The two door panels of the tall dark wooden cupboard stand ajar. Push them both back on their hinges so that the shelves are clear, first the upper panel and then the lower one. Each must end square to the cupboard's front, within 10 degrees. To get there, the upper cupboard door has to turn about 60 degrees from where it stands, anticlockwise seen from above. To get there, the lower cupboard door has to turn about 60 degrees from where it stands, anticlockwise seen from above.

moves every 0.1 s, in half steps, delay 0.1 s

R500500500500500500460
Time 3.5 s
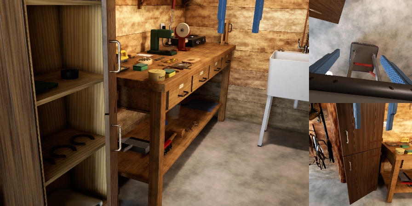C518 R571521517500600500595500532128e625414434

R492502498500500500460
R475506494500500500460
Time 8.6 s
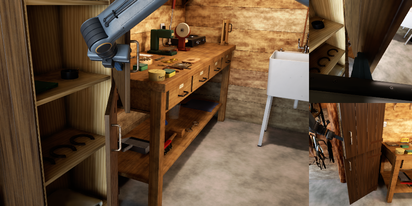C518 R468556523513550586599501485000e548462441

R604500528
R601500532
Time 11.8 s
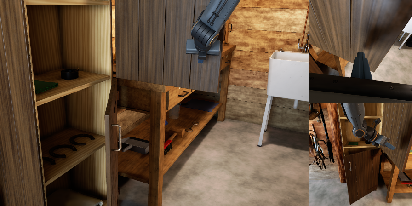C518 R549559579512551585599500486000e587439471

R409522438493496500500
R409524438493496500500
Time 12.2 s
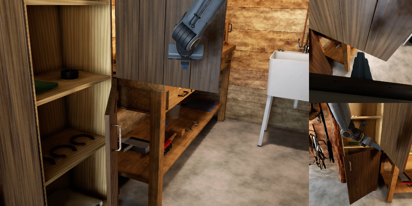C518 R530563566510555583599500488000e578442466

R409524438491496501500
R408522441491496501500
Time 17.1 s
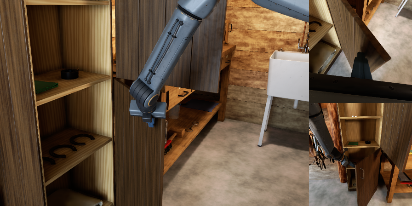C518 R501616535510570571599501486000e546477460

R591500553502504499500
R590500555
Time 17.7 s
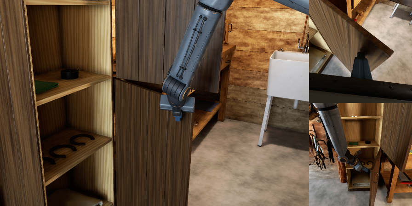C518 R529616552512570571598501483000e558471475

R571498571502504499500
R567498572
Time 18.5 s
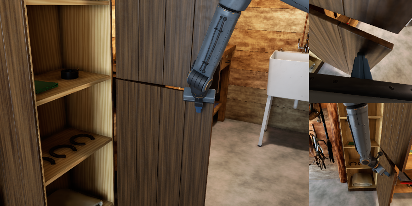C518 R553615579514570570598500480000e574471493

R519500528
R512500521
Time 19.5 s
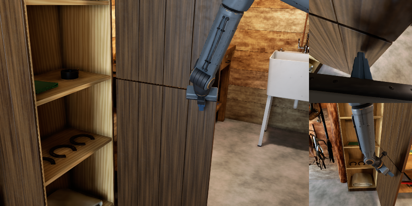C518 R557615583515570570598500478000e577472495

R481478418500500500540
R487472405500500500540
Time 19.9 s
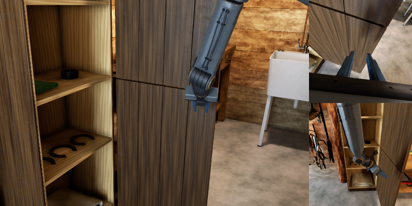C518 R553610565515570570598500479049e572464486

R506472421500500500540
R508476436499500498540
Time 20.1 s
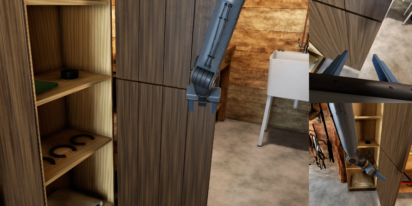C518 R554607555515569571598501479087e571459481

R508482455499502498532
R506488468
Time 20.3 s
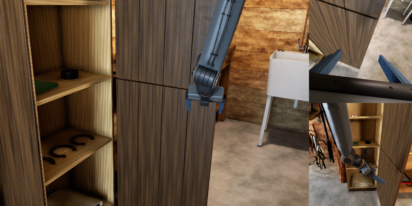C518 R555604549515569570598500479126e571456476

R504494484
hold
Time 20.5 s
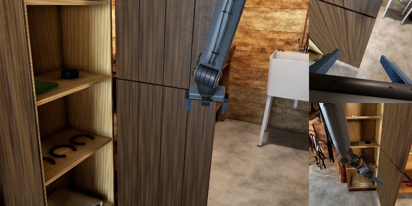C518 R555603546515569570598500479128e571454474

hold
hold
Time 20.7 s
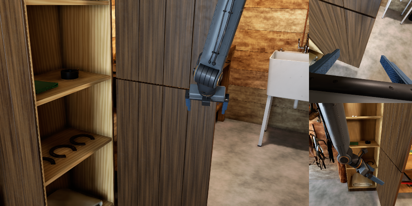C518 R555603546516569570598500478128e571453474

hold
hold
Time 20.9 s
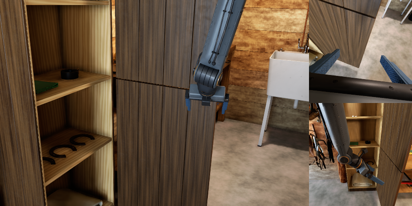C518 R555603546516569570598500478128e571454474

hold
hold
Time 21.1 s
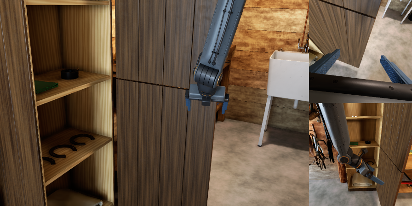C518 R555603546516569570598500478128e571454474

hold
hold
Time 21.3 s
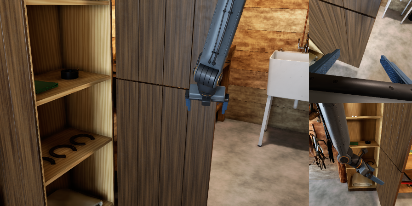C518 R555603546516569570598500478128e571454474

done
